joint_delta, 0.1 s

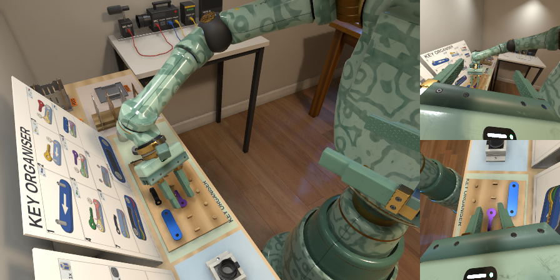R joints 65 44 -83 69 140 -81 106, 480 -218 37, -18 61 -77, 95 30 1, 33. L joints 22 28 -20 143 -120 65 -42, 341 17 354, 21 -97 -7, -97 -21 -12, 110. Torso joints 367. Base. Camera 613 134 577, -37 -63 -69, -87 50 1

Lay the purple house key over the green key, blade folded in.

R494490501482501496487500
